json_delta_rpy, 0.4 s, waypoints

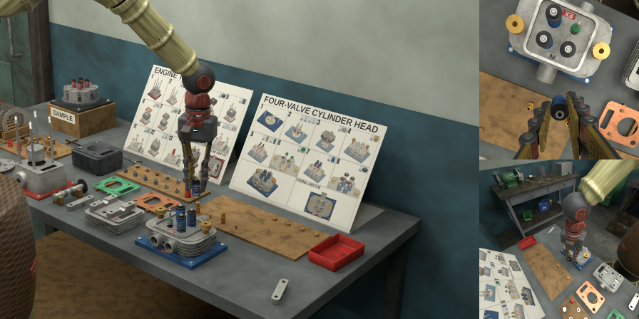R 582 217 137, -1 0 -100, -96 28 1, 21. Base. Camera 596 -1530 929, 5 92 -38, 100 -4 3

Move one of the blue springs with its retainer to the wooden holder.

{"arm": {"position": {"x": 44.3, "y": 72.1, "z": -53.0}, "rotation": {"roll": 0.3, "pitch": -0.3, "yaw": -17.1}, "grip": 0.00}, "base": {"forward": 0.2, "left": 0.0, "turn_left": 0.0}}
